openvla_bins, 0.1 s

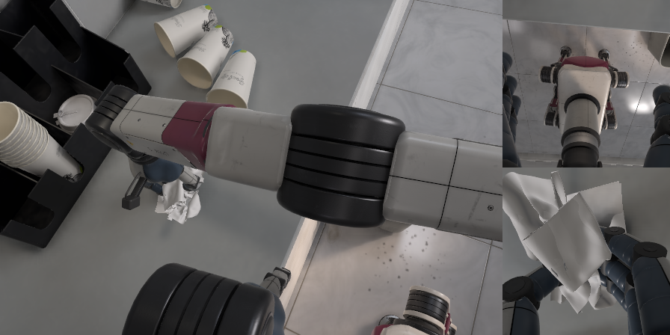R -145 33 702, 15 42 89, -94 -21 26, 3, tips 0 -16 145, 23 7 147, 0 4 147, -23 9 147. L 7 198 417, 15 43 89, 42 -84 33, 126, tips 0 76 145, 23 -74 147, 0 -74 147, -23 -74 147. Camera 1486, -15 -42 -89

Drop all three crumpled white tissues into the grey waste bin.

128 128 128 128 128 127 0 128 129 128 128 127 128 128 128 128 128 126 128 128 128 128 128 128 128 255 128 128 128 128 128 128 128 128 128 128 128 128
